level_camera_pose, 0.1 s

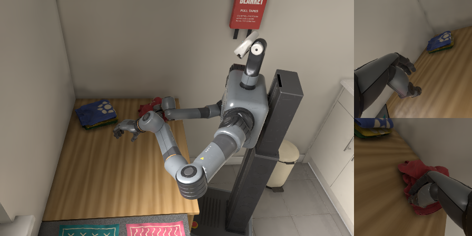R -35 1137 1317, 0 100 1, -44 -1 90, 0, tips 17 40 124, 24 57 124, 6 55 124, -13 50 121. L -166 931 941, -18 98 9, 89 20 -41, 47, tips 17 -15 123, 26 -78 125, 6 -79 125, -15 -79 121. Base. Camera 1156, 5 65 76, 100 -8 0
R491784579500600501456499590000t500500500i500500500m500500500r500500500 L458733485482598509589520459047t500500500i500500500m500500500r500500500 B500500500

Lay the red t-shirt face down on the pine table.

R492785579501600500456501590000t505534482i499483492m500490496 L458733486482598509589520459047i500499500
